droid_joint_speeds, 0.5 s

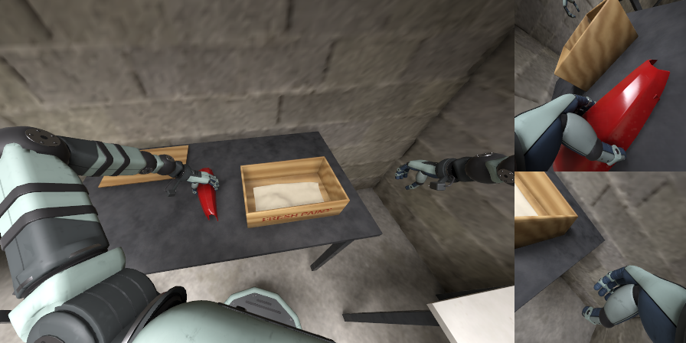R joints 128 53 37 78 33 -23 -78, 595 -378 154, 1 -1 -100, 92 40 0, 30, tips 13 18 104, 18 61 105, 3 60 105, -11 61 102. L joints 130 51 3 98 -5 -26 -96, 468 328 24, 0 0 -100, -53 85 0, 70, tips 13 1 104, 18 -81 105, 3 -84 105, -11 -84 102. Torso joints 693. Base. Camera 130 19 623, 63 16 -76, 25 -97 0

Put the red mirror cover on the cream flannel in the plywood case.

[0.00, 0.00, 0.00, 0.00, 0.00, 0.00, 0.00, 0.62, 0.000, 0.000, 0.000, 0.000, 0.000, 0.000, 0.000, 0.000, 0.000, 0.000, 0.000, 0.000, 0.10, 0.00, -0.04, 0.03, 0.03, -0.03, 0.02, 0.35, 0.001, -0.039, -0.003, 0.000, 0.024, 0.002, 0.000, 0.009, 0.000, 0.000, 0.004, 0.001, 0.000, 0.000, 0.000, 0.000]
